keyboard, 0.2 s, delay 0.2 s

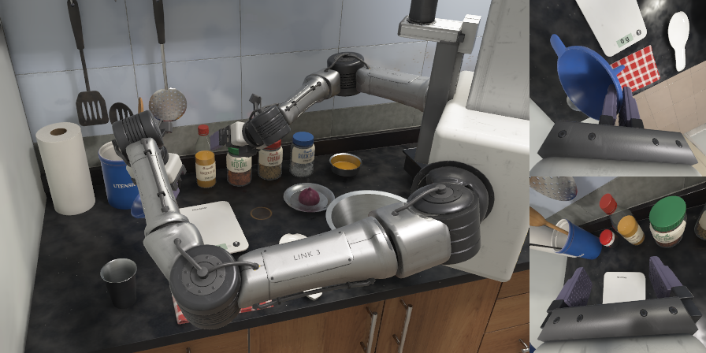R -83 647 1175, -59 60 54, 80 39 44, 90. L -193 596 872, 18 94 29, 94 -8 -34, 8. Base. Camera 849, 1 54 84, 100 -1 0

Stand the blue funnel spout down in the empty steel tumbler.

R> a11 f10 w7 i7 e4 l2 L> a14 f6 s17 k1 e1 j8 x1
